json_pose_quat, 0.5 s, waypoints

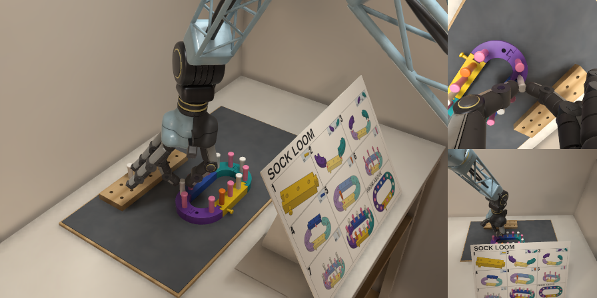R 781 -176 84, 10 8 -99, 79 60 13, 9, tips 0 -17 175, 30 106 172, 0 15 177, -30 102 174. Base. Camera 205 522 823, 45 -67 -59, -82 -57 2
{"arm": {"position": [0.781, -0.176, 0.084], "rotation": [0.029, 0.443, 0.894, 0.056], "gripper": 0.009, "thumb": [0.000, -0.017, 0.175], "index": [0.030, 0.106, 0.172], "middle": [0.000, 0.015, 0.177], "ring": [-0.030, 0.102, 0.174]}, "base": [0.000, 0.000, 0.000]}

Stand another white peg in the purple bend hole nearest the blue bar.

{"arm": {"position": [0.781, -0.177, 0.078], "rotation": [0.029, 0.443, 0.894, 0.057], "gripper": 0.000, "thumb": [0.000, -0.009, 0.172], "index": [0.030, 0.108, 0.171], "middle": [0.000, 0.003, 0.172], "ring": [-0.030, 0.108, 0.170]}}
